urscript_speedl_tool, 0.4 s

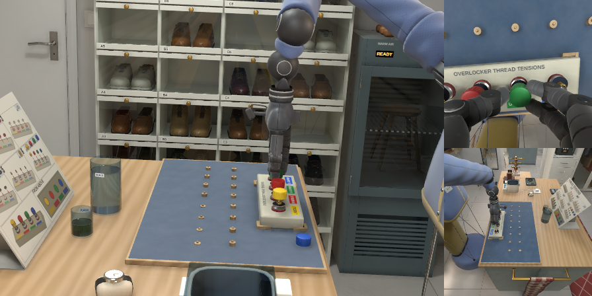R 160 513 1547, 1 100 1, 17 -1 99, 21, tips 0 -22 176, 15 21 178, -15 22 178. Camera 610, 1 29 96, 100 -4 0

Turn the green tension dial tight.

speedl(in_tool([0.005, 0.001, 0.000, 0.00, 0.00, 1.83]), a=5)
rq_move(244)
set_thumb([0.000, 0.000, 0.000])
set_index([0.000, 0.000, 0.000])
set_middle([0.000, 0.000, 0.000])
